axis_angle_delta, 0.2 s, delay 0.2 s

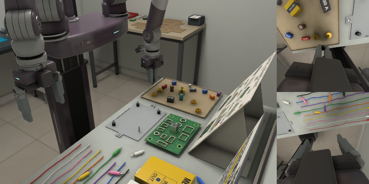R 299 -426 244, 0 1 -100, 0 -100 -1, 94. L 285 156 72, 1 1 -100, -36 -93 -1, 12. Base. Camera 833 -739 606, -50 71 -50, 82 57 -2

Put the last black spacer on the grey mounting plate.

right position: 0.1 -0.2 -0.1; rotation: 0.99 -0.15 0.00 0.1
left position: 4.4 -10.7 0.6; rotation: -0.11 0.18 -0.98 3.7; gripper: 0.0
base: 0.0 0.0 0.0
